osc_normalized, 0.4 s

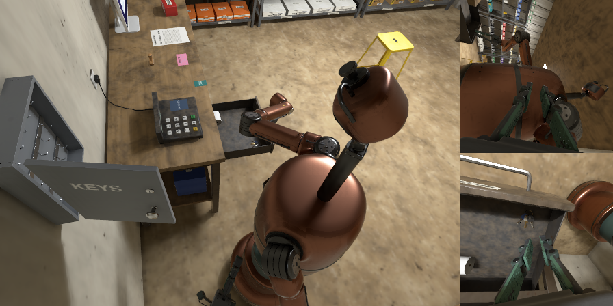R 443 -515 136, 12 32 -94, -94 34 0, 20. L 147 299 442, 12 -93 36, -14 34 93, 22. Camera 103 526 1528, 26 -49 -84, -85 -53 5

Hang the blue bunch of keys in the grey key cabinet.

[-0.002, -0.003, -0.204, 0.000, 0.000, 0.000, 0.71, -0.002, -0.002, -0.214, 0.000, 0.000, 0.000, 0.68]
